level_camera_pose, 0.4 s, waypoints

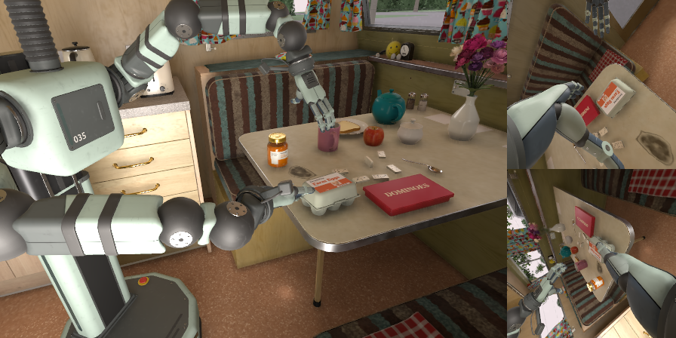R 51 271 520, 22 -45 87, 50 81 29, 24, tips 46 87 63, 22 118 85, 4 129 85, -15 122 82. L 130 260 758, 5 94 35, -45 -29 84, 81, tips 13 31 89, 18 -110 90, 3 -111 91, -11 -111 88. Camera 507, -2 47 88, 100 5 0
R513568380522455587550581529024t500500500i500500500m500500500r500500500 L533565440505594535455471584081t500500500i500500500m500500500r500500500

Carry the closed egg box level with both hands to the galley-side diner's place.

R528569393537427557540568562023i500503496r500499500 L542567425510591541471463588081r500501500
